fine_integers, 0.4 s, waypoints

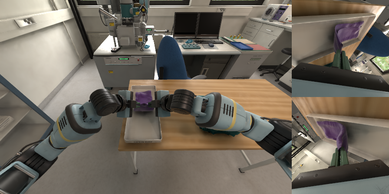R 546 -25 110, 54 48 -69, -78 -4 -63, 4. L 540 44 115, 55 -47 -70, 78 -3 63, 4. Base. Head 0 45. Camera 195 0 515, 71 0 -70, 0 -100 0
54644,-2509,10975,-18243,14685,-1697,414,54010,4368,11486,18231,14802,1791,384,0,0,0,10,7819

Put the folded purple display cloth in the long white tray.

49232,-2488,6484,-18149,14508,-1950,0,48700,4331,6938,18147,14640,2019,511,12,11,0,10,7816
